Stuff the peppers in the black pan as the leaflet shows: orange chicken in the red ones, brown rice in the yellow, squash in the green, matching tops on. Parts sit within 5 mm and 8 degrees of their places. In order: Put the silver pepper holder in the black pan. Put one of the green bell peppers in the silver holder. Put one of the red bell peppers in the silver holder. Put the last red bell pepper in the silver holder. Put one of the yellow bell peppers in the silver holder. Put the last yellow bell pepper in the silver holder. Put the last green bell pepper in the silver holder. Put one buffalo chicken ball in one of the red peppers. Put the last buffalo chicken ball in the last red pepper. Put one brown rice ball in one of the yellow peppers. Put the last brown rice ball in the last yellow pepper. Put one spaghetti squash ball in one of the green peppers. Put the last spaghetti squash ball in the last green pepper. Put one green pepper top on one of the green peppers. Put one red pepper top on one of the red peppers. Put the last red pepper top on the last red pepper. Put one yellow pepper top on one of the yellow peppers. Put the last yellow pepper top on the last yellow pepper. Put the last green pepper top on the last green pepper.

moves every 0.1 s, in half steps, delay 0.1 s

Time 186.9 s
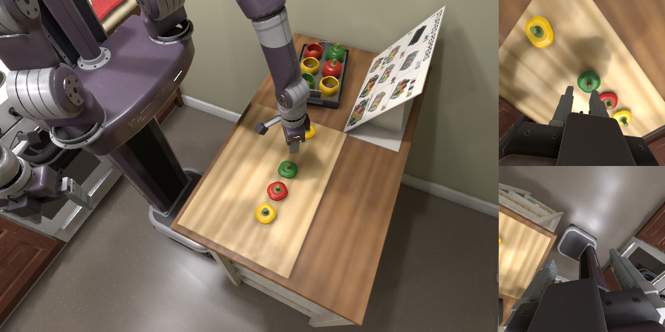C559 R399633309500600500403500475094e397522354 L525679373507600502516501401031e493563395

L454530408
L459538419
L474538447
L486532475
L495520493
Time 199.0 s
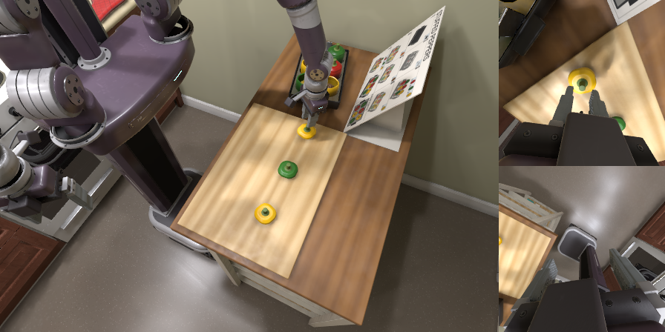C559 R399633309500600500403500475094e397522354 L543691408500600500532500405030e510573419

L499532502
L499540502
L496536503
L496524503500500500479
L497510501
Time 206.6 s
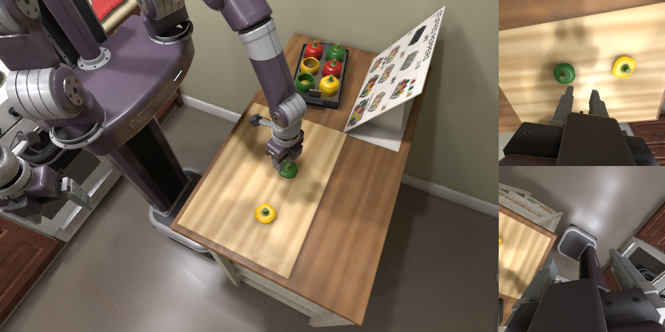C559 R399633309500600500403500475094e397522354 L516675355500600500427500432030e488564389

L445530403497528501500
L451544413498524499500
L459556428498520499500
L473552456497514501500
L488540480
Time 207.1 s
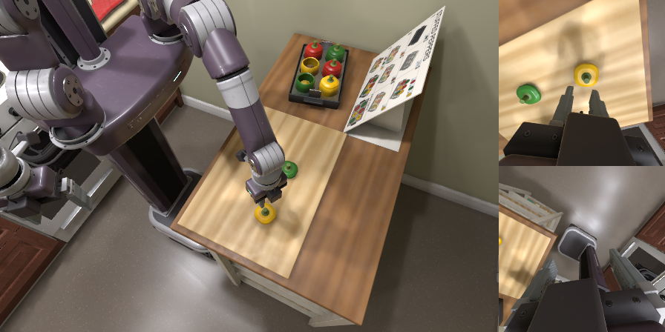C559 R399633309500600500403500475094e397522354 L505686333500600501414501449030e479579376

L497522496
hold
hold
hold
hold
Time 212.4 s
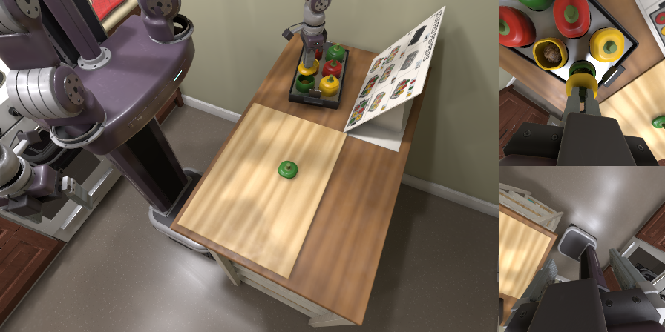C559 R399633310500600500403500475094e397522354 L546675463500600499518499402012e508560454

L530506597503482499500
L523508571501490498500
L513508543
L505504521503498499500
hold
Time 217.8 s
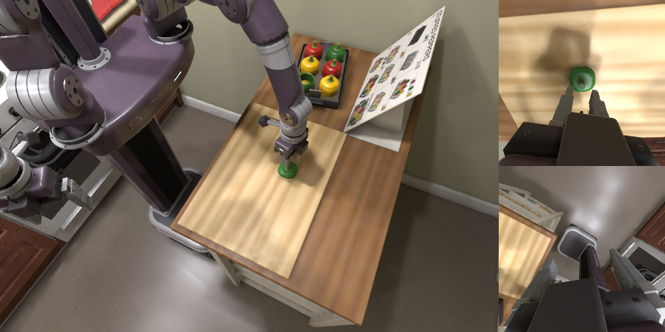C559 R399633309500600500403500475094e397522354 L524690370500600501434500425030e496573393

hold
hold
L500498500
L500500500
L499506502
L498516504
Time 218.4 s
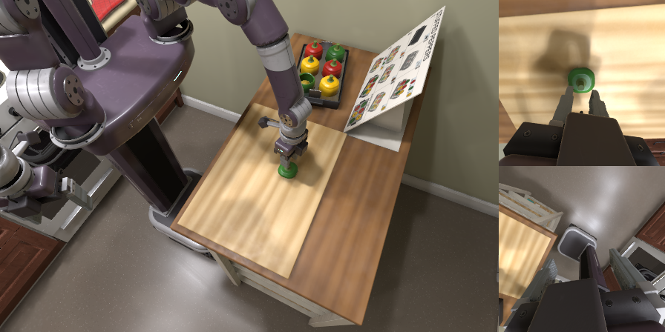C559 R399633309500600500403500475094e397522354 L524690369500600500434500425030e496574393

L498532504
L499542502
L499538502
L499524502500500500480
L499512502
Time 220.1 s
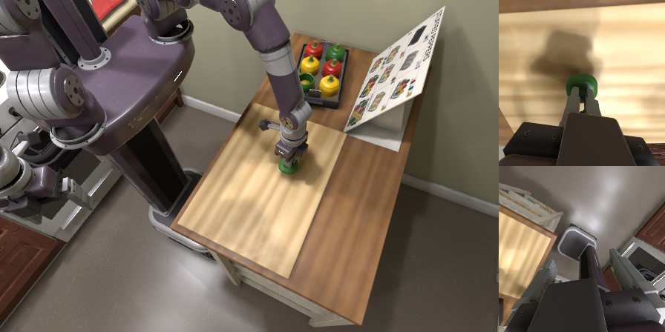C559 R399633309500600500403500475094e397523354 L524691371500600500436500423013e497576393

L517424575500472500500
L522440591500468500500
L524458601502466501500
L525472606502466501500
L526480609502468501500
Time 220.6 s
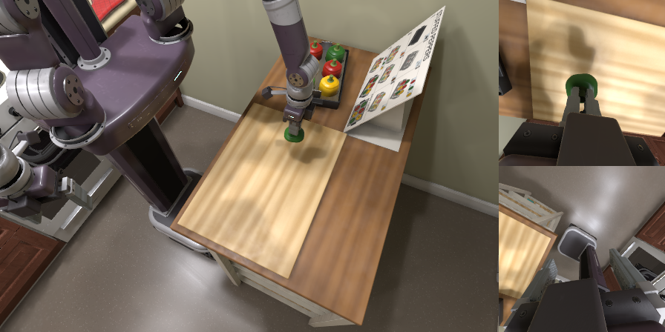C559 R399633309500600500403500475094e397522354 L529676391500600500458500409013e498559407

L525488611502468501500
L525494611502468501500
L525498611502468501500
L525498611501468498500
L527500612501466498500
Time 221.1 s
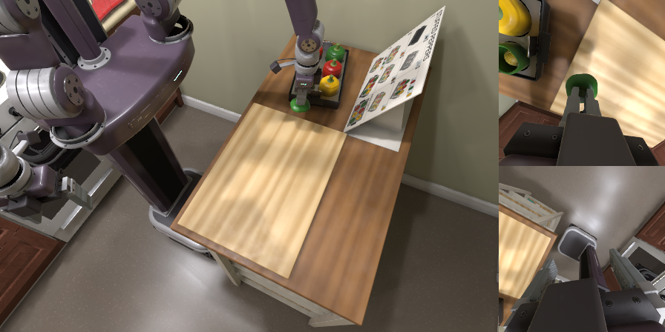C559 R399633310500600500403500475094e397522354 L536674419500600499485499401013e504556425

L525500611502466501500
L525500611502468501500
L525502611503468499500
L522506604503470499500
L522508595503476499500
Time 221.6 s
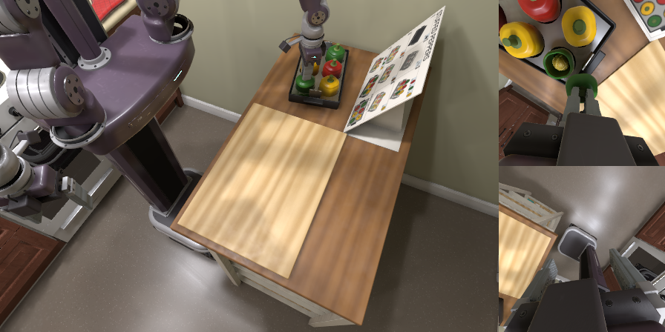C559 R399633310500600500403500475094e397522354 L543675447500600499514499401013e507558444

L514510571503486499500
L509510543501494498500
L503506520
hold
hold
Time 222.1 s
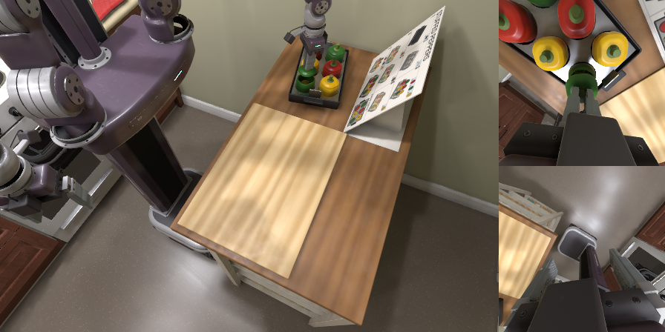C559 R399633310500600500403500475094e397522354 L546677460500600499523499403013e509562454

hold
L498510499
L498522499
L496534498
L498538499
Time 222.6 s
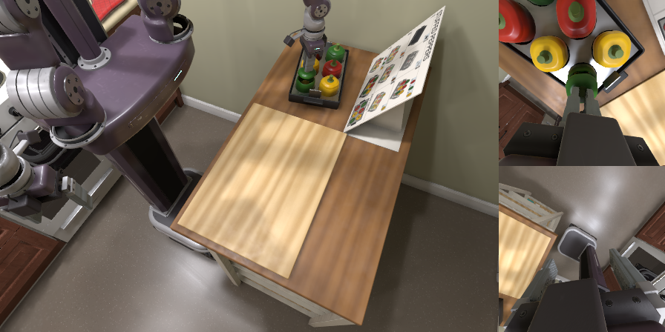C559 R399633310500600500403500475094e397522354 L546680460500600500523500403013e509564454

L496532498
L498520499
hold
hold
hold
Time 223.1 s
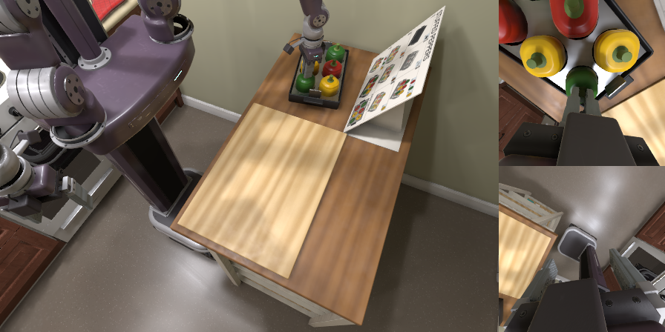C559 R399633310500600500403500475094e397522354 L546687460500600500523500403013e512569454

L498498499500500500514
hold
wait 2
L497496501
L497486501
L498472499
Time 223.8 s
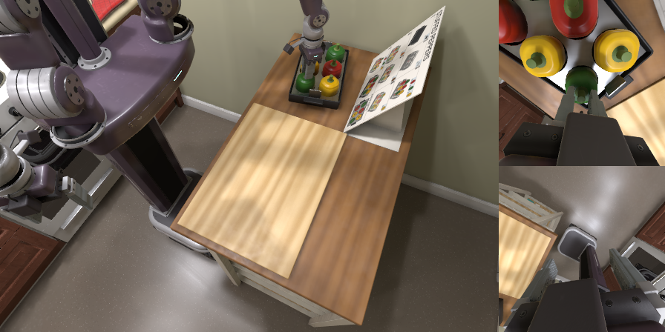C559 R399633310500600500403500475094e397522354 L546686460500600500523500403027e512569454

L497446494
L493424487500500500540
L484416467500500500540
L474420446500500500536
L465438425
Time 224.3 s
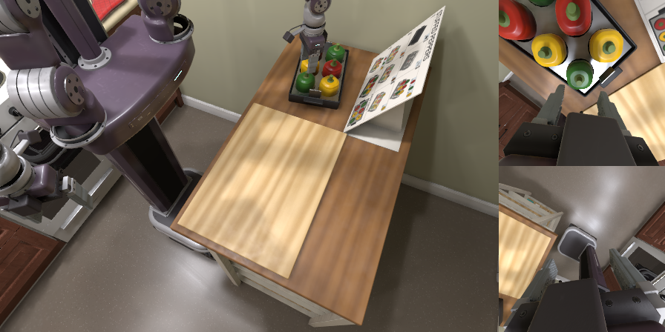C559 R399633310500600500403500475094e397522354 L545672457501600500523500403067e506557451

L460458413
L457478407
L458488405
Re498500499 L458492408e487480443
L463492417
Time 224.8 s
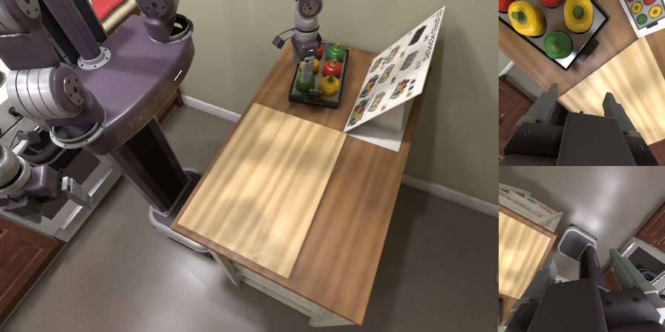C559 R399633310500600500403500475094e397522354 L535663435501600500523500403080e498546437

L471496439
L479498462
L489498483
hold
hold
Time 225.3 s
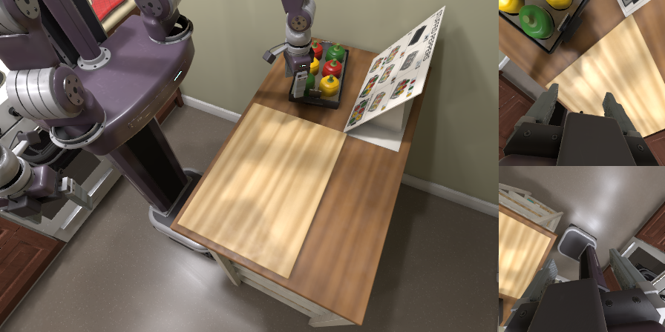C559 R399633309500600500403500475094e397522354 L529662421501600500523500403080e496544429

hold
hold
hold
hold
hold
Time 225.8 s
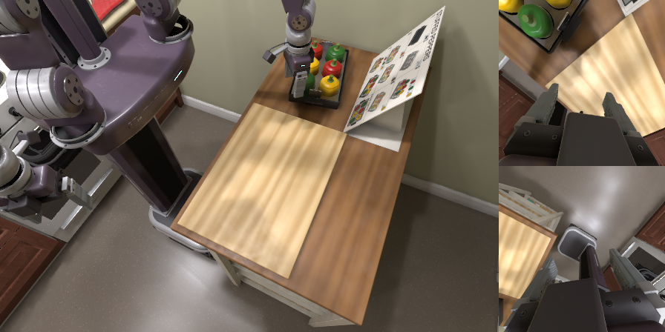C559 R399633310500600500403500475094e397522354 L529662421500600500523500403080e496544429

hold
hold
hold
hold
hold
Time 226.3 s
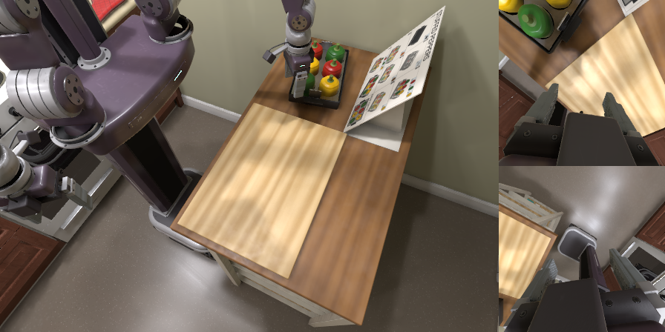C559 R399633310500600500403500475094e397522354 L529662421500600500523500403080e496544429

done
